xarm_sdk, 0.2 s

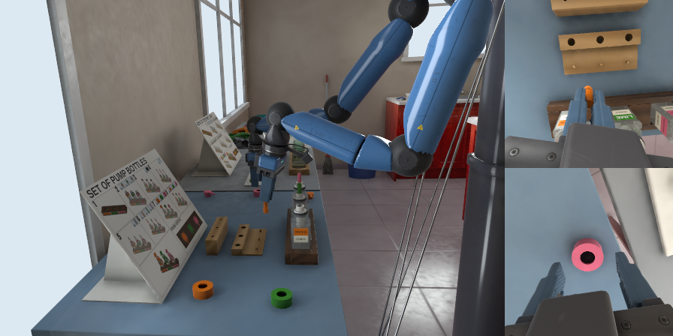R 572 -393 59, 0 0 -100, -26 -97 0, 66. L 503 65 156, 21 -6 -98, -26 -97 0, 11. Base. Camera 416 1052 499, 12 -96 -26, -99 -11 -5
right.set_servo_cartesian([571.9, -392.8, 59.2, -179.9, -0.3, -14.8])
right.set_gripper_position(600)
left.set_servo_cartesian([503.2, 65.3, 155.9, 180.0, -12.5, -15.0])
left.set_gripper_position(96)
base.move(0.0, 0.0, 0.0)

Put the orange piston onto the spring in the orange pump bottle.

right.set_servo_cartesian([572.1, -392.8, 59.1, -179.9, -0.3, -14.8])
left.set_servo_cartesian([459.6, 84.7, 184.6, 180.0, -12.1, -15.0])
left.set_gripper_position(0)
base.move(0.1, 0.0, 0.0)
